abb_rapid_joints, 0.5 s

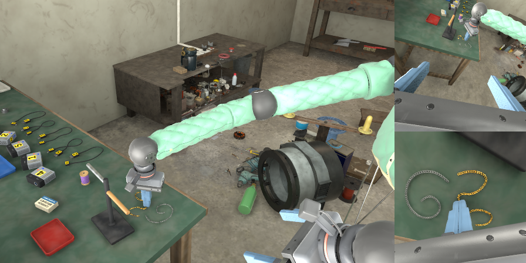R joints 76 -6 -75 43 -112 90 -41, 966 194 812, 0 0 -100, 100 -5 0, 0. L joints 11 53 28 119 -89 87 -10, 636 541 1109, 62 -55 -56, -59 -80 12, 110. Torso joints 611. Camera 746 960 1585, 7 -85 -53, -99 -10 3
T_ROB_R: MoveAbsJ [75.7,-6.0,-74.6,42.8,-112.2,90.1,-40.6], vmax, fine, tool0;
T_ROB_R: g_MoveTo 0.0;
T_ROB_L: MoveAbsJ [10.9,53.5,28.4,118.8,-88.9,87.0,-10.4], vmax, fine, tool0;
T_ROB_L: g_MoveTo 110.0;
Set_torso [611.0];

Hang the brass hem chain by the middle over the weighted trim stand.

T_ROB_R: MoveAbsJ [75.5,-2.2,-69.2,50.0,-111.3,89.5,-33.8], vmax, fine, tool0;
T_ROB_L: MoveAbsJ [10.9,53.5,28.5,118.9,-88.8,87.0,-10.3], vmax, fine, tool0;
